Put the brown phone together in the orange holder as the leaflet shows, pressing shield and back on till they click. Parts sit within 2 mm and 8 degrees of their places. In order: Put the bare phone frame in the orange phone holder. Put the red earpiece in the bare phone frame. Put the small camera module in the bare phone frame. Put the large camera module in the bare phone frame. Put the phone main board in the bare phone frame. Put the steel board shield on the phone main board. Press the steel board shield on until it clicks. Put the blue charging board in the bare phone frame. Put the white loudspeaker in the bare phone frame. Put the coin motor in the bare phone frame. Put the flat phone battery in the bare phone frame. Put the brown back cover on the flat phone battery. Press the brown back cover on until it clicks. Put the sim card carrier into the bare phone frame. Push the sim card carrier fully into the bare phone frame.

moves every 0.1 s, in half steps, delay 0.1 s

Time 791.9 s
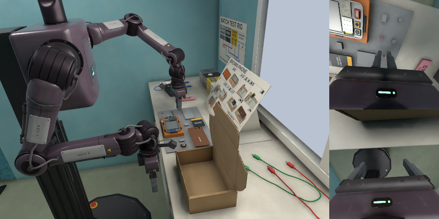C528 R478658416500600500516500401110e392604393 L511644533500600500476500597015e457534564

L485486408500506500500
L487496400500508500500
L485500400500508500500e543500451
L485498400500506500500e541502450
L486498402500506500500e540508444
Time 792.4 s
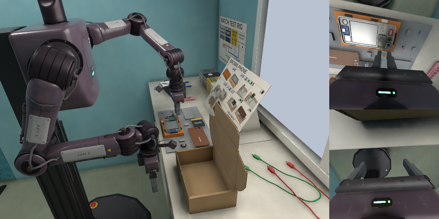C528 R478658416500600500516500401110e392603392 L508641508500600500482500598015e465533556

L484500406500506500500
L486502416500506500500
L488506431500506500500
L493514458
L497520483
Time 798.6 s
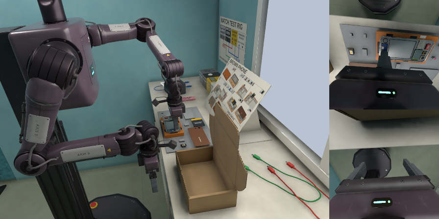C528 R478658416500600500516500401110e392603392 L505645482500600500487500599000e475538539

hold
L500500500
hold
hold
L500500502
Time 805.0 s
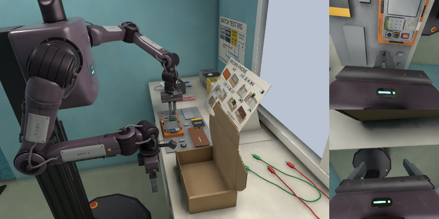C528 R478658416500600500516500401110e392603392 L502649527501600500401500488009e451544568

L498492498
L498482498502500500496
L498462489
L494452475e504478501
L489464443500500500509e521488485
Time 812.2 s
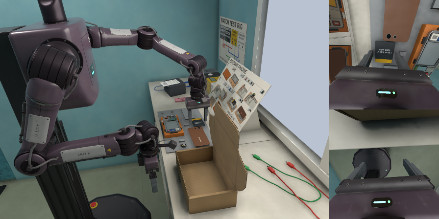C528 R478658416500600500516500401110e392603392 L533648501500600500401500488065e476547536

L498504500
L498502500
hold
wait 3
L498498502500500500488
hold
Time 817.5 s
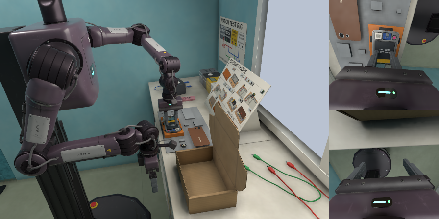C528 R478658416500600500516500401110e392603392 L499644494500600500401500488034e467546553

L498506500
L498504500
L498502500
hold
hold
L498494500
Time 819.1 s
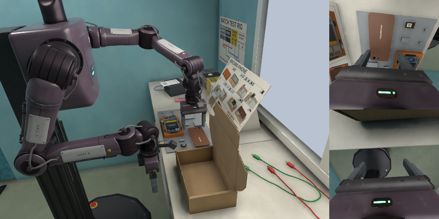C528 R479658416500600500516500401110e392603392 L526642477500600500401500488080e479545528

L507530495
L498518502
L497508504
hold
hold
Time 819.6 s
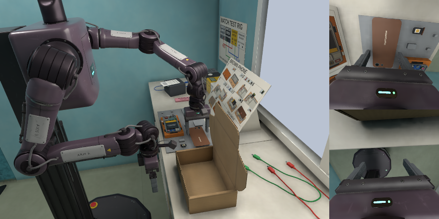C528 R478658416500600500516500401110e392603392 L529648476500600500401500488080e479549522

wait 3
L498498502
hold
hold
L498502502
L498504502
L498506500
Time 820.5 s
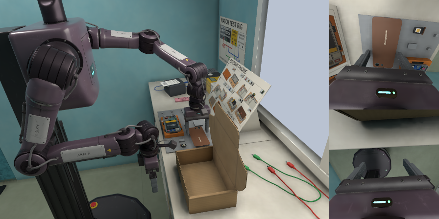C528 R478658416500600500516500401110e392603392 L529649476500600500401500488080e479549522

L498506500
L498504500
L498502500
hold
hold
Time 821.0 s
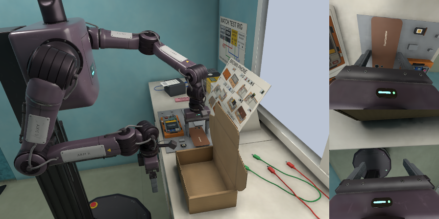C528 R478658416500600500516500401110e392603392 L529650476500600500401500488080e479550522

hold
L498498502500500500488
hold
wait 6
L498492500
L498484502
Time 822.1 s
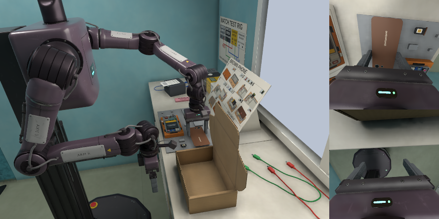C528 R478658416500600500516500401110e392603392 L529650476500600500401500488070e479550522

L495466503
L488454508
L467460525
L443476547
L429490559
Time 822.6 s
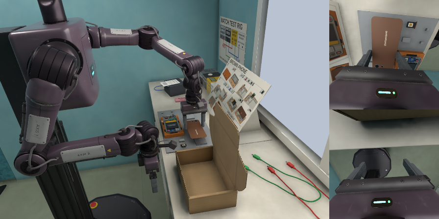C528 R478658416500600500516500401110e392603392 L524641480500600500401500488070e478546529

L424496562e466490581
L425500560
L429500557
L437502550
L448506542
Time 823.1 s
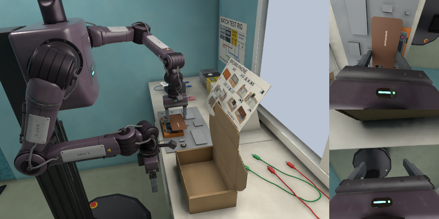C528 R478658416500600500516500401110e392603393 L504641496501600500401501488070e468544551

L467514525
L486520510
L496516501
L500508498
hold
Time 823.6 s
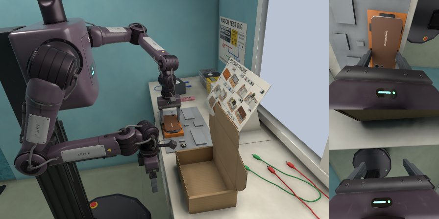C528 R478658416500600500516500401110e392603393 L499645501500600500401500488070e463545558

hold
hold
L498498500500500500506
hold
hold
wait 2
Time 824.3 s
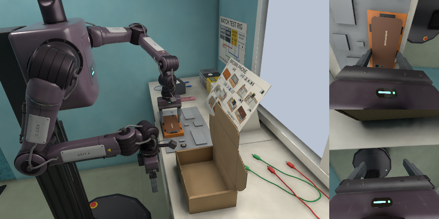C528 R478658416500600500516500401110e392603392 L499645501500600500401500488076e463546557

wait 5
L498500498
hold
hold
hold
L498494500
L498488498
L501490484
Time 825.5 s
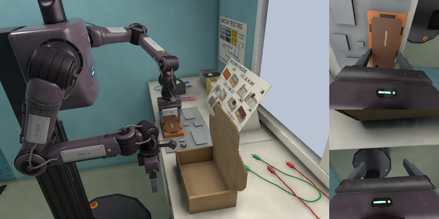C528 R478658416500600500516500401110e392603392 L498645501500600500401500488076e463545557

L501496472
L500500478
hold
hold
L498498502500500500464
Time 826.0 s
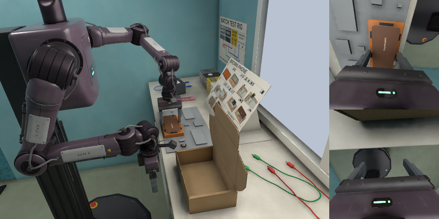C528 R478658416500600500516500401110e392603392 L499644496500600500401500488076e465546555

hold
hold
hold
hold
hold
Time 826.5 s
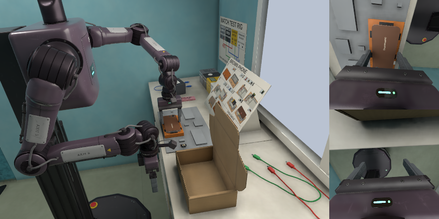C528 R478658416500600500516500401110e392603392 L499643497500600500401500488068e465546555

hold
hold
hold
L498502498
L498504498
L498506500
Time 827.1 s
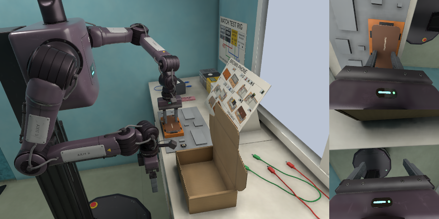C528 R478658416500600500516500401110e392603392 L499644497500600500401500488040e465546555

L500506500
L500510500
L500516500
L498522500
L498526500500500500500
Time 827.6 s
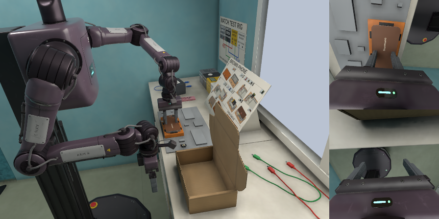C528 R478658416500600500516500401110e392603392 L499644497500600500401500488040e465546555

L498526502
L498524502
L498518502e503500496
L498510502e503498496
L498506502
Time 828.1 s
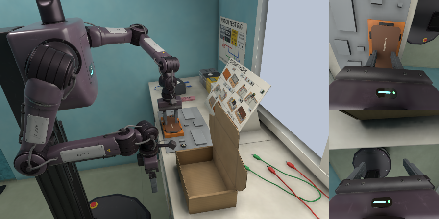C528 R478658416500600500516500401110e392603393 L499645496500600500401500488040e465546554

L498502502
hold
hold
L498494500
L499484496500500500495
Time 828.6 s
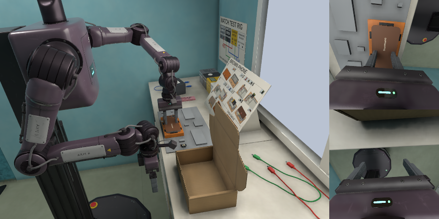C528 R478658416500600500516500401110e392603392 L499645496500600500401500488040e465546554

L504478474
L509476449500500500486
L516484421
L519494402500500500491e546504419
L518500394e550490401
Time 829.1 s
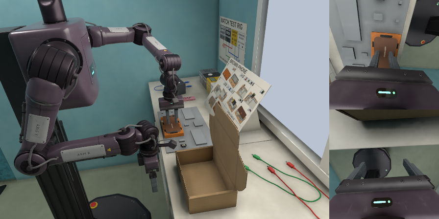C528 R478658416500600500516500401110e392603392 L501640486500600500401500488026e470545547

L520500396500500498492e542486400
L518498406
L516502418500498500500
L509512445
L503520472
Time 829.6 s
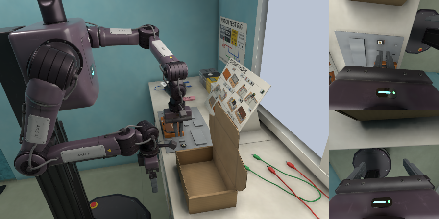C528 R478658416500600500516500401110e392603392 L507641459500600500401500487009e480544522

L501518492
L498510500
hold
hold
hold
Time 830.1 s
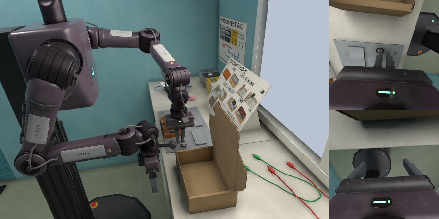C528 R478658416500600500516500401110e392603392 L508644455500600500401500487009e481547517

hold
hold
L499498504
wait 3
L498504502
L498508502
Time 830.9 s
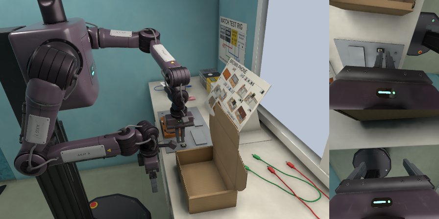C528 R478658416500600500516500401110e392603392 L508644456500600500401500487009e481547517

L498512502500502500500
L499516504
L499516504
L498514502
L498510502
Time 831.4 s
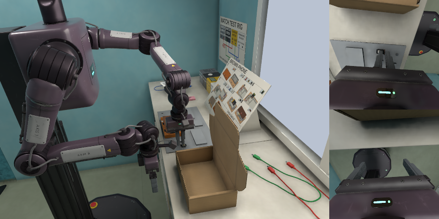C528 R478658416500600500516500401110e392603392 L508648456500600500401500488009e480549517

hold
hold
L500500502500500500491
hold
hold
hold
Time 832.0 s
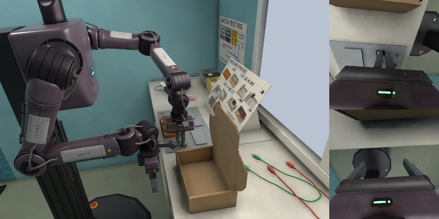C528 R478658416500600500516500401110e392603392 L508649456500600500401500488007e480550517

hold
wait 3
L498494502
L498484502
L495464505
L489450516
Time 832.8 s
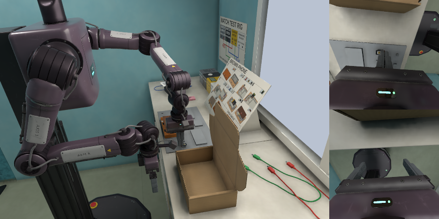C528 R479658416500600500516500401110e392603392 L508648456500600500401500488001e480549517

L474460546e495470552
L461482574
L452494589
L450498593
L450500591
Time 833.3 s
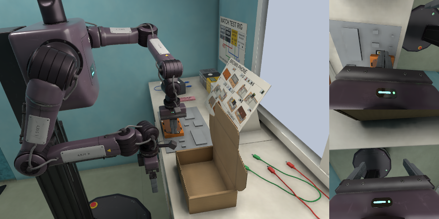C528 R478658416500600500516500401110e392604393 L500640471500600500401500488001e477543534

L450500591
L452498591
L453500587e442486577
L456504578e444490564
L465508563500500500500e451494548
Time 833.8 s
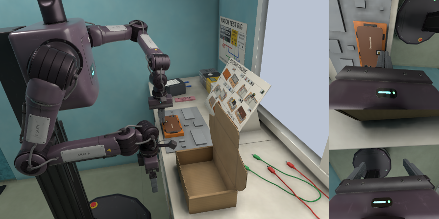C528 R478658416500600500516500401110e392603393 L487640496500600500401500488001e462541558

L479518539
L491524515
L496520501
L498508498
L498502498
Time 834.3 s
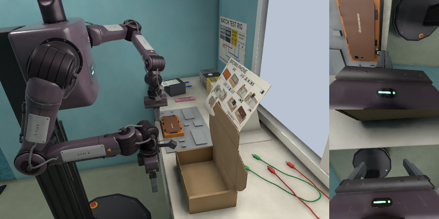C528 R478658416500600500516500401110e392603392 L482645505500600500401500488001e455542565

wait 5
L498498498
hold
hold
hold
L504498501
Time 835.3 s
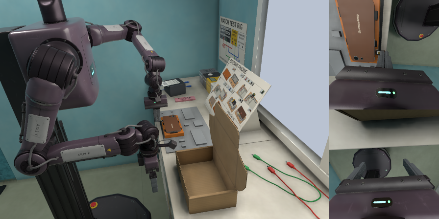C528 R478658416500600500516500401110e392603392 L482645505500600500401500488001e455542565

L506498503
L504500503
L502502500
hold
L502502498
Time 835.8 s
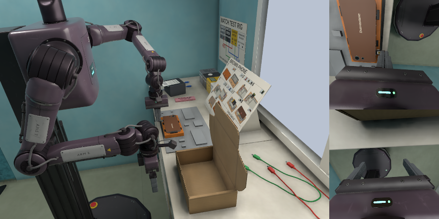C528 R478658416500600500516500401110e392603392 L483646506500600500401500488001e456542565

hold
L498500500
L498500500
L500500500
hold
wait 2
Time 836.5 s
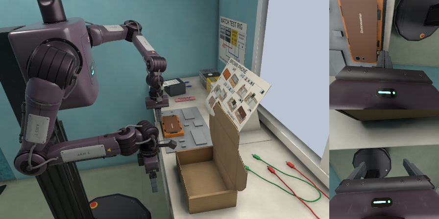C528 R478658416500600500516500401110e392603392 L484646506500600500401500488001e456543565

L500498500
L502498498
L506498499
L506498499
L504498501
L502498500500500500510
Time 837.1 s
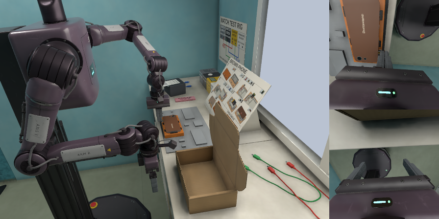C528 R478658416500600500516500401110e392603392 L485646506500600500401500488001e456542564

L502498500500500500507
hold
hold
hold
L500496498
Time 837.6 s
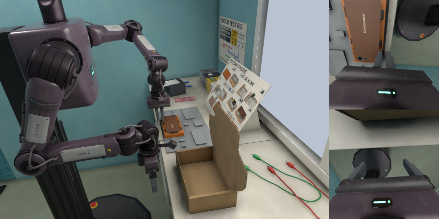C528 R478658416500600500516500401110e392603392 L485646506500600500401500488010e456542564

L498492498
L490492498
L484494497500500498495
L482498497
L484502497500500500500
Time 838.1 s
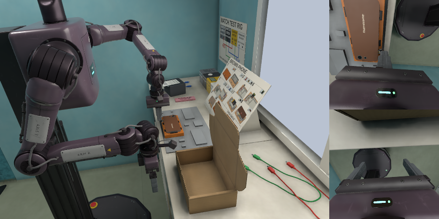C528 R478658416500600500516500401110e392603392 L484644506500600500401500488000e455542565

L490506498
L496508499
L500506498
L504502499
L510498500
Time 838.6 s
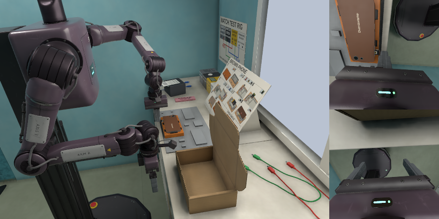C528 R478658416500600500516500401110e392603392 L482646506500600500401500488000e455543565

L512498500
L512498502
L510500502
L510498502
L506498499
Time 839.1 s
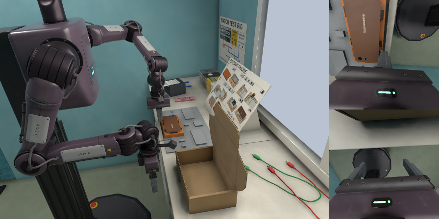C528 R478658416500600500516500401110e392603392 L486646506500600500401500488000e456543565

L502498498
L502500498
hold
hold
L496498499
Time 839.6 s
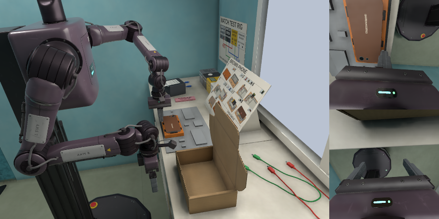C528 R478658416500600500516500401110e392603392 L486646506500600500401500488000e456543564

L488494498500500500510
L480474497500500500506
L477448494500500498535e493472507
L482426487
L487416482500500500540e503452496
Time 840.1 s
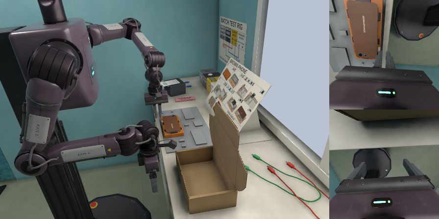C528 R478658416500600500516500401110e392603393 L483638505501600500401501488010e455540566

L492418478500500502540e508434491
L496426479500500502540e508436487
L497444483502500500540e509450485
L496462489502500500540e507460485
L497478495500500502540e499474496
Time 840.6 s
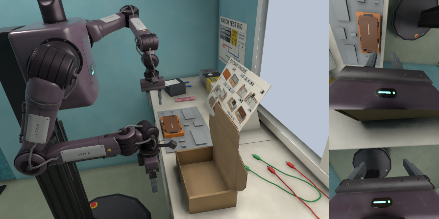C528 R478658416500600500516500401110e392603392 L481619500501600500401501488042e456525564

L496490497
L498496498
hold
hold
hold
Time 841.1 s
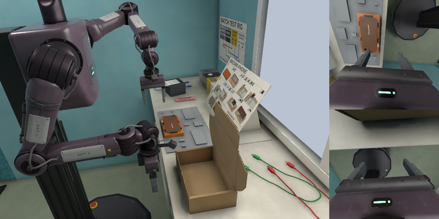C528 R478658416500600500516500401110e392603393 L481617500500600500401500488079e456521563

hold
hold
hold
hold
hold
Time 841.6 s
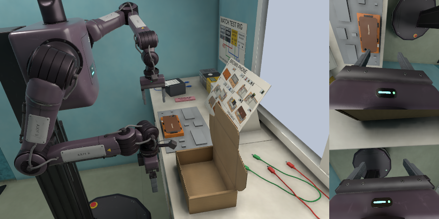C528 R478658416500600500516500401110e392603393 L481617500500600500401500488079e456521563

hold
hold
hold
hold
hold
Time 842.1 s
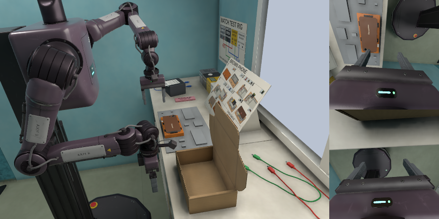C528 R478658416500600500516500401110e392603393 L481617500500600500401500488079e456521563

done
